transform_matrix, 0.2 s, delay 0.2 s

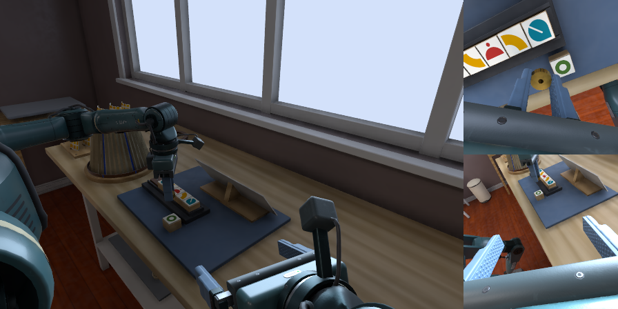R 332 -307 224, 27 88 -40, 95 -31 -2, 110. L 450 95 95, 0 -1 -100, -62 -79 1, 26. Base. Camera 128 -500 502, 62 67 -41, 74 -68 0
right matrix: 0.140 0.952 0.274 0.332 0.372 -0.307 0.876 -0.307 0.918 -0.021 -0.397 0.224; gripper: 0.110
left matrix: 0.788 -0.616 0.000 0.450 -0.616 -0.788 -0.009 0.095 0.006 0.007 -1.000 0.095; gripper: 0.026
base: 0.000 0.000 0.000

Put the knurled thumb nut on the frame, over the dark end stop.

left matrix: 0.932 -0.361 -0.003 0.479 -0.361 -0.932 -0.002 0.189 -0.002 0.003 -1.000 0.094; gripper: 0.022
